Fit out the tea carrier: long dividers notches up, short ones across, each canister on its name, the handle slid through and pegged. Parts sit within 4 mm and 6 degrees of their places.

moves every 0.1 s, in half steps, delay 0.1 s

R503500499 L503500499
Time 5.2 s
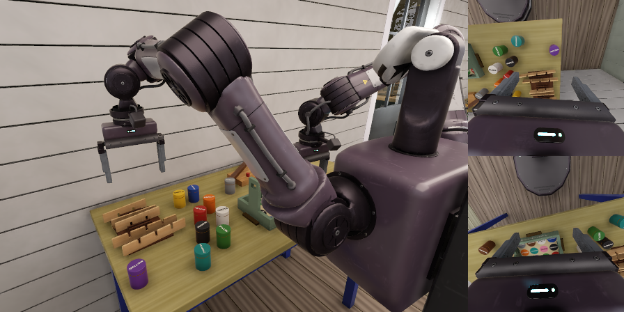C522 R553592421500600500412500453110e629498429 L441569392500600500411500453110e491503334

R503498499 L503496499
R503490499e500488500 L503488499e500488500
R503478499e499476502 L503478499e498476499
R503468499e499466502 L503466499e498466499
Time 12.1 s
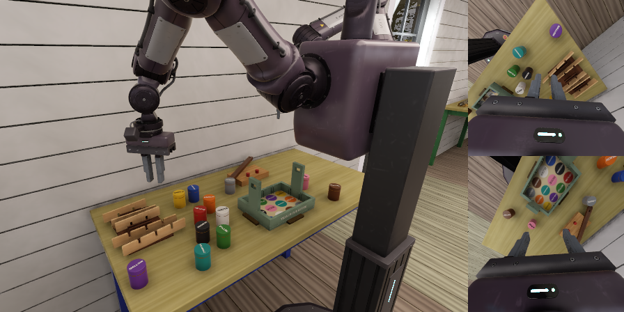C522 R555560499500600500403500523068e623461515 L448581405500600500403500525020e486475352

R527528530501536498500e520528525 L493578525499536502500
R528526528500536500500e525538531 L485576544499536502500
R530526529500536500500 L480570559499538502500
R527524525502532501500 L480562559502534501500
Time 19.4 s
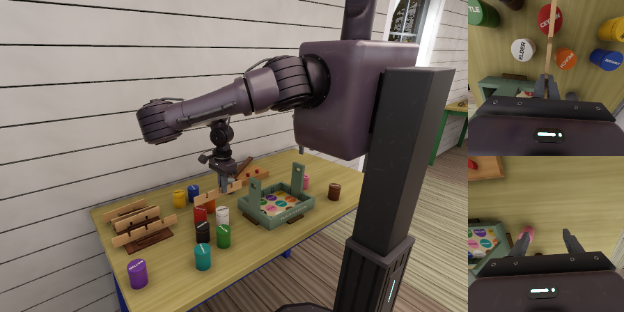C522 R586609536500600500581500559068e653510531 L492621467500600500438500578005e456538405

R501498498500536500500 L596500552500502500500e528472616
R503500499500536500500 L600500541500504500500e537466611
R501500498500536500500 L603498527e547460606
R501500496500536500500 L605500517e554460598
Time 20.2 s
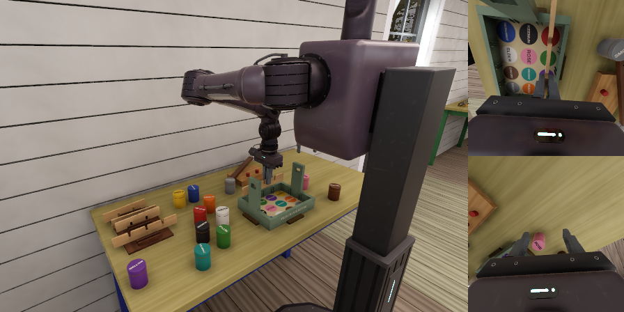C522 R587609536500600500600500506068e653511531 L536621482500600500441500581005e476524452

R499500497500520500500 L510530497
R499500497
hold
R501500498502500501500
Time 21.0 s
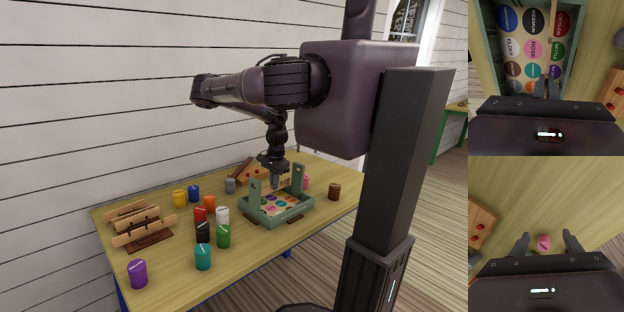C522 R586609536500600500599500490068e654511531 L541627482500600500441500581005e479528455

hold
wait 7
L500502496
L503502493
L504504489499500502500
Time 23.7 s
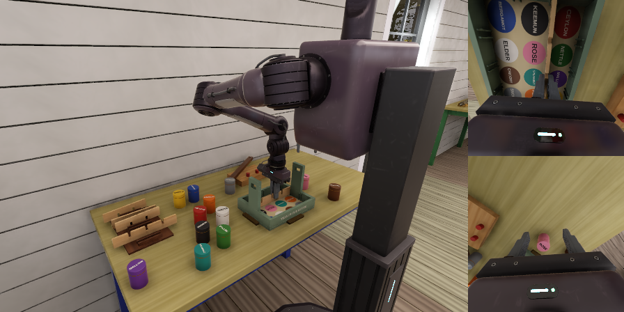C522 R587609536500600500599500490068e654511531 L542637480500600500441500581005e481534455

L499508497
L499504497
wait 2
L499502497502500501509
hold
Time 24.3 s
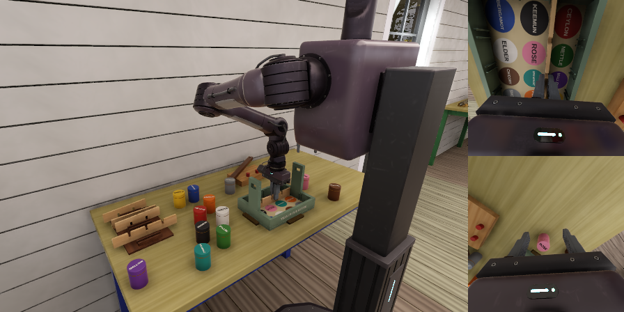C522 R587609536500600500599500490068e654511531 L542638480500600500441500581005e482534455

hold
L501502498
L501492498
L501466498
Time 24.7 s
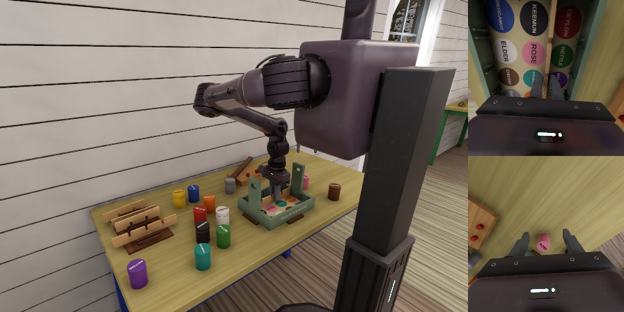C522 R586609536500600500599500490068e654511531 L541638480499600500441499581014e482534455

L490444503
L463440512e469452486
L434452515e456454470
L413476514e450464457
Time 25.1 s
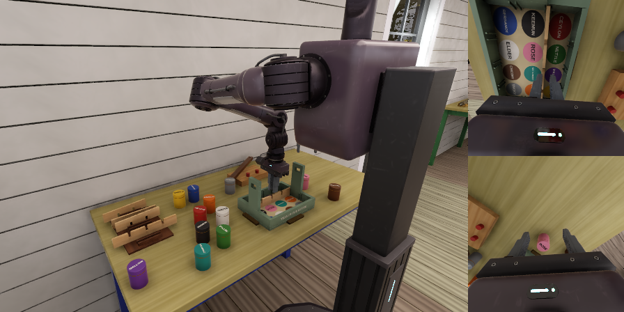C522 R587609536500600500599500490068e654511531 L538628482499600501441499581014e478528453

L402494503
L401500483500498500500
L406500466
L408500454
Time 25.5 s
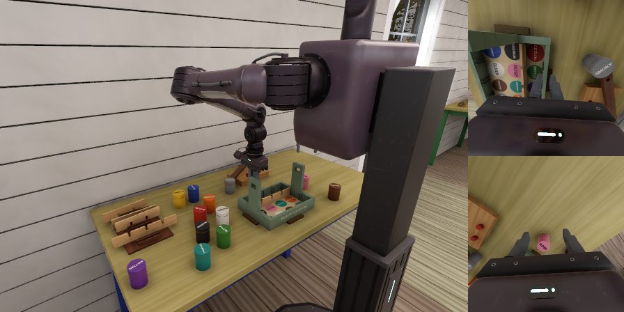C522 R586609536500600500599500490068e654511531 L517624482499600500441499580014e466522441

L408502450500500500505
L411502448e462480415
L413500447
L412500449
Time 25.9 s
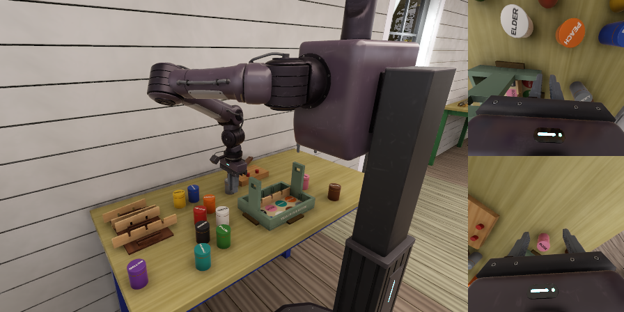C522 R586609536500600500599500490068e654511531 L497625471500600500440500580014e456518422

L411500448500498500500
L411500448
L412500449
R501500498 L411502448
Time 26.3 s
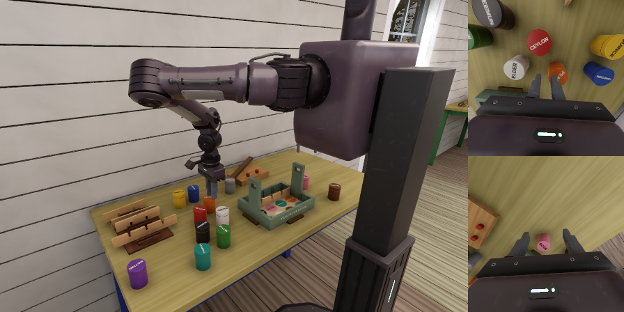C522 R586609536500600500599500490068e654511531 L477624460500600501440500580019e453516402

L411502448
L411500448
L411500448
L412500449
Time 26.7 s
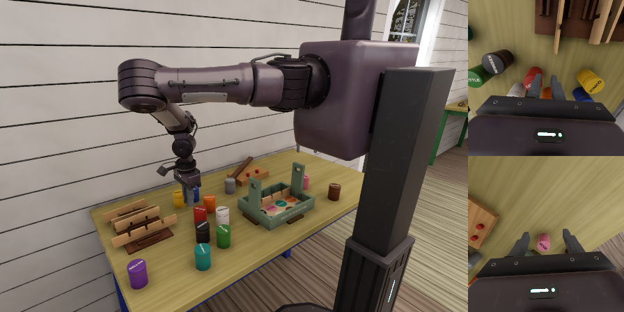C522 R586609536500600500599500490068e654511531 L458624449500600501440500580019e454516385

L412500449500498500500
L412502449
L424510453
L449526470
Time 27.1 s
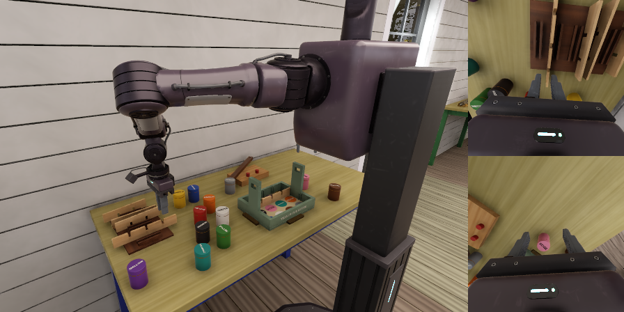C522 R586609536500600500599500490068e654511531 L438625437500600501439500579019e456517376

L474534484
L491522495499500502500
hold
hold
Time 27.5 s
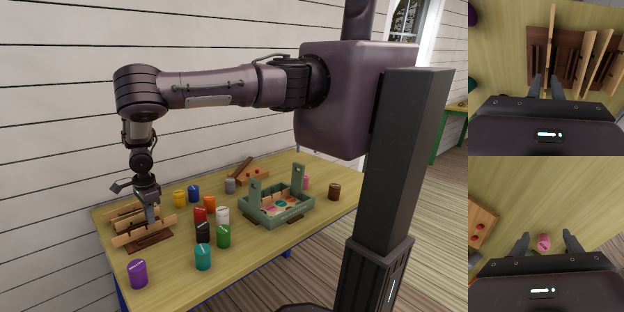C522 R586609536500600500599500490068e654511531 L430630433500600500439500579019e456518377

hold
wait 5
L503500499
hold
L503500499
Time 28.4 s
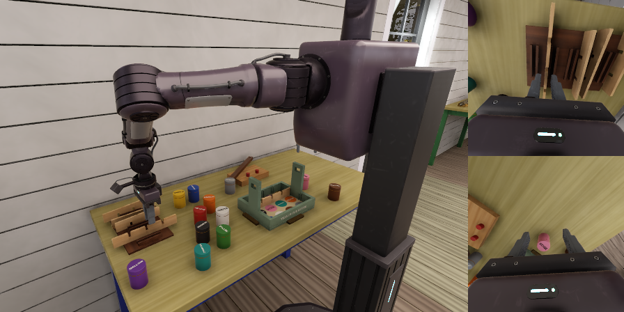C522 R586609536500600500599500490068e654511531 L430630433500600500439500579019e456518377

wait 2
L503514499
L503530499
L503536499
L501534498500498500500
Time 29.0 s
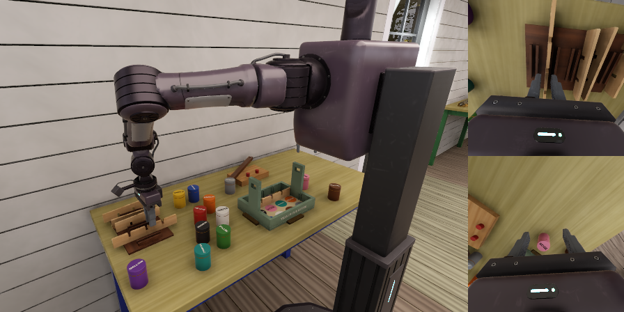C522 R586609536500600500599500490068e654511531 L431633433500600500439500579019e455519378

L503522499
L501506498500500500500
hold
L502500501500500500497
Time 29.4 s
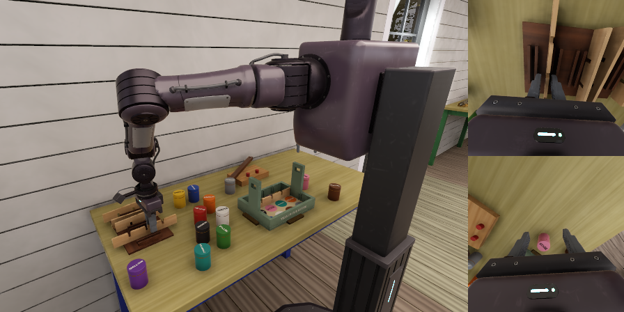C522 R586609536500600500599500490068e654511531 L431638433500600500439500579019e455521381

L503500499500500500496
hold
hold
L500500500500500500497
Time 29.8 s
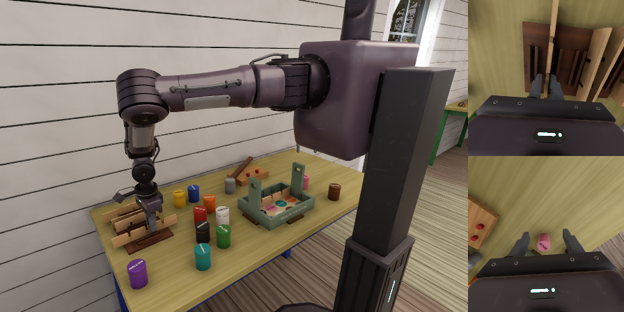C522 R586609536500600500599500490068e654511531 L431638433500600500439500579015e455521381

hold
L503500499500500500497
hold
L501500498500500500497
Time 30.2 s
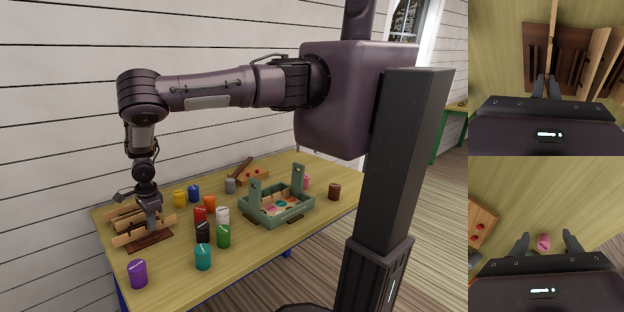C522 R586609536500600500599500490068e654511531 L431638433500600500439500579009e455521381

hold
hold
hold
hold
L503496499502500501490
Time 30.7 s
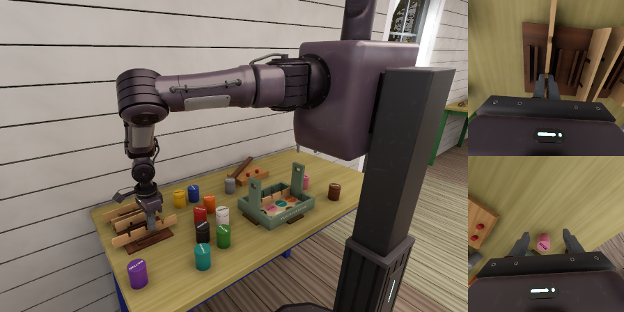C522 R586609536500600500599500490068e654511531 L431638433500600500439500579005e455521381

L503470499
L506440502
L524422511
L546420524
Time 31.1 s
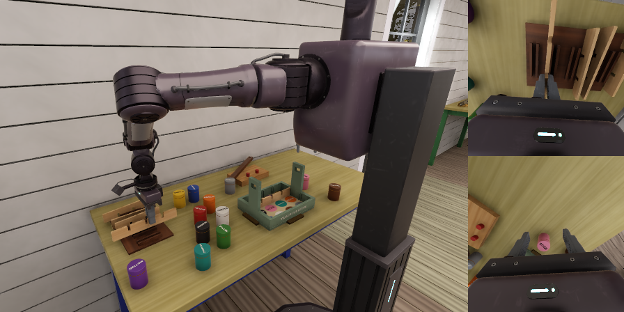C522 R586609536500600500599500490068e654511531 L432629433500600501439499579005e456519377

L567436537
L583454547
L590464550498502499500
L590466550
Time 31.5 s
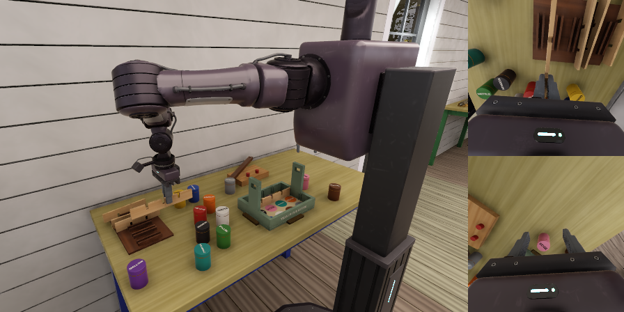C522 R586609536500600500599500490068e654511531 L447616443500600500439500579005e456516375

L590466550e490486550
L590468550500500500500e488484553
L590468550e490486560
L591466548e494484573
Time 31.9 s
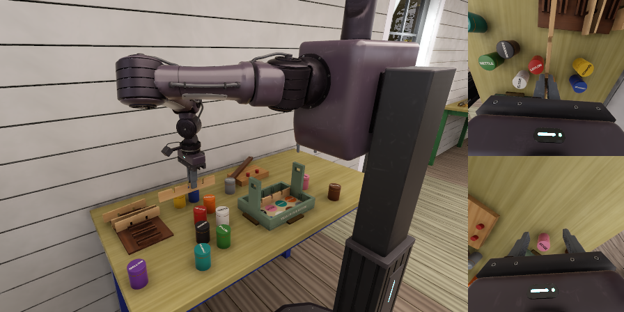C522 R586609536500600500599500490068e654511531 L467608454499600500439500579005e454514385

L590466550e498474583
L590466550e503464587
L590466550501502498500e515452594
L590466550e524446595
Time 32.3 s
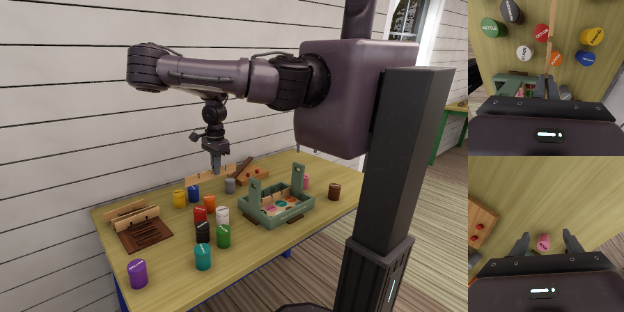C522 R586609536500600500599500490068e654511531 L487601466500600500440500580005e453508403

L592466546e532452594
L594468538500500500500e536466589
L600474524e541468582
L604480508e550464577
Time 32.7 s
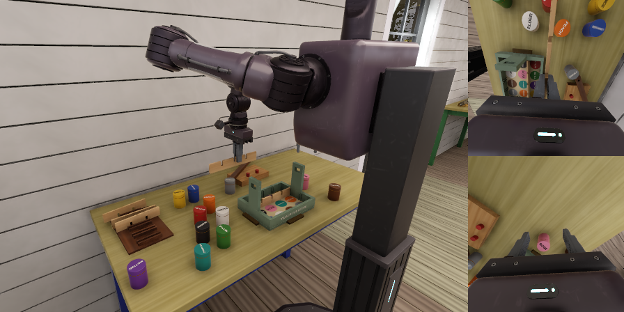C522 R586609536500600500599500490068e654511531 L507594476500600500440500580005e459498424

L604488491e547476567
L605494478501502498500e545492562
L603496471
L600502468
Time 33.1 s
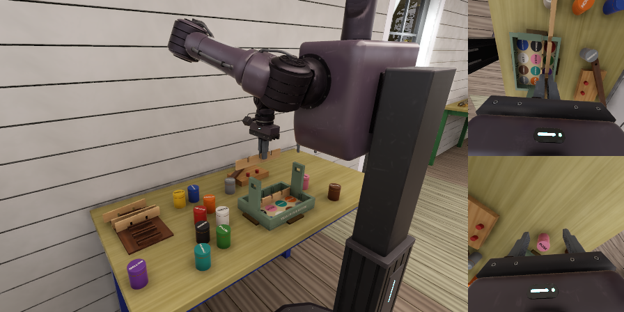C522 R586609536500600500599500490068e654511531 L530591474500600500441500581005e470493440

L593522469500500500500
L583546474
L551576483
L521598491
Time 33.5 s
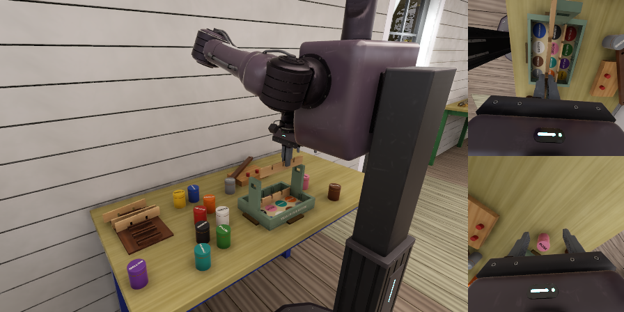C522 R587609536500600500599500490068e654511531 L550598469500600500441500581005e483497456

L504606495
L499604497
L498586499
L499562497
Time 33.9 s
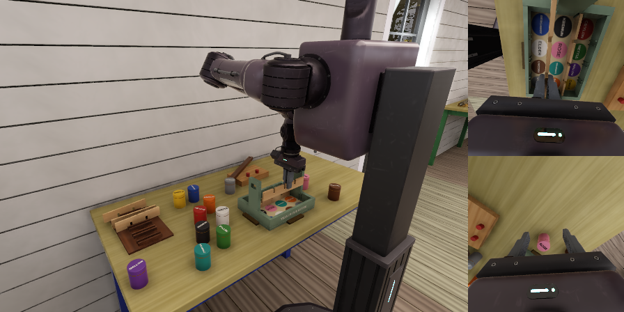C522 R586609536500600500599500490068e654511531 L551621468500600500441500581005e488513462

L499532497
hold
hold
hold
hold
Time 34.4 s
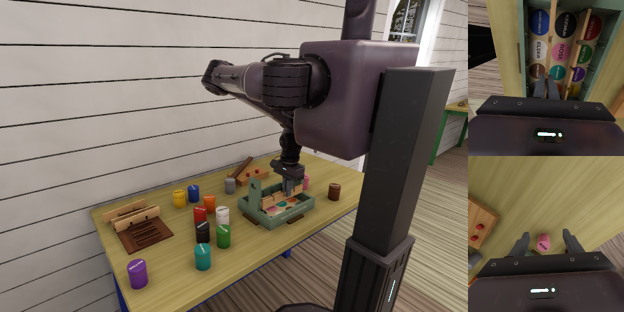C522 R586609536500600500599500490068e654511531 L551627468500600500441500581005e489518463

hold
L500500496
hold
L499500497
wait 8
L497504501
L497506503
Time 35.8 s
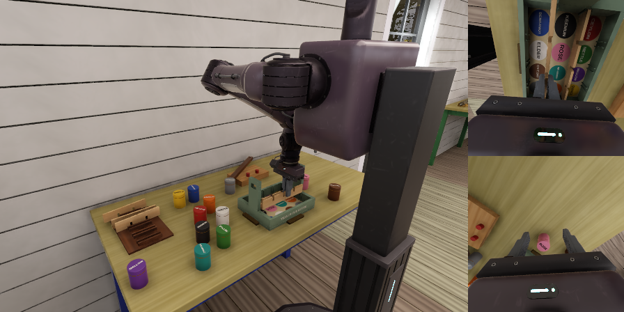C522 R586609536500600500599500490068e654511531 L551627468500600500441500581005e489518463

L497508503
L497510501500502500500
L498512499
L499512497
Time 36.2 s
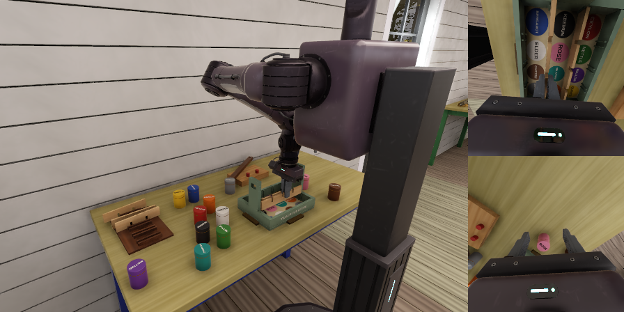C522 R586609536500600500599500490068e654511531 L550629469500600500441500581005e489519463

L501510498
L501510498
L501512498
L501512498
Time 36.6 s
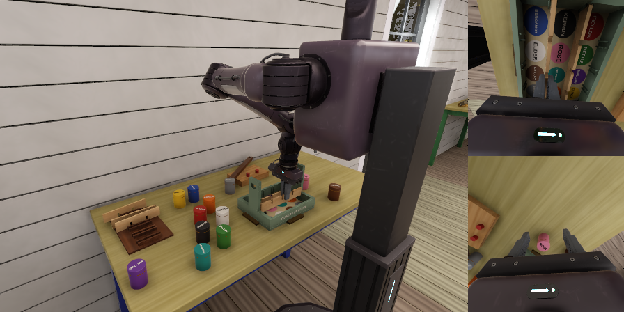C522 R586609536500600500599500490068e654511531 L550631469500600500441500581005e489521463

L499512497
L499512497
L501512498
L501510498
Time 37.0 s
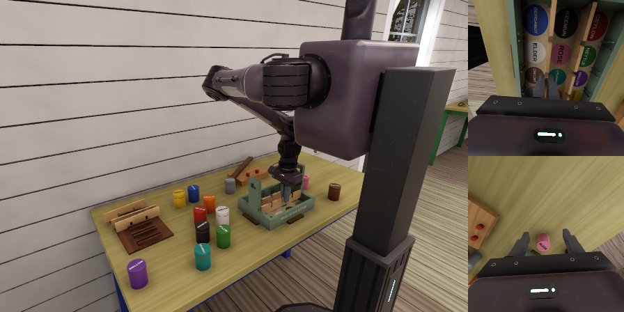C522 R586609536500600500599500490068e654511531 L550634469500600500441500581005e489523463

L501510498
L499512497
L499512497
L501512498
